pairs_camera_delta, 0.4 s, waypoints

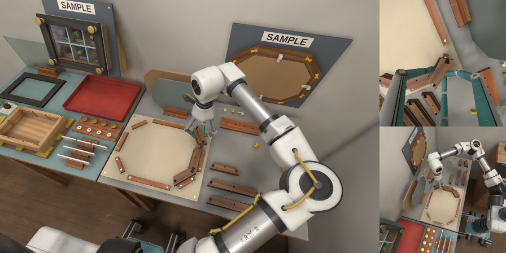R 50 33 780, 1 55 84, 94 -30 19, 20, tips 0 -28 199, 6 9 196, -6 9 196. Base. Camera 1583, 1 -55 -84

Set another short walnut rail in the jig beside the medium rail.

position x=-24 y=+5 z=+10 rotation rx=-0.1 ry=-6.1 rz=-7.7 grip=-14 thumb thumb_x=+0 thumb_y=+29 thumb_z=-9 index index_x=-3 index_y=-21 index_z=-5 middle middle_x=+3 middle_y=-22 middle_z=-5 | base forward=+0 left=+0 turn_left=+0.0
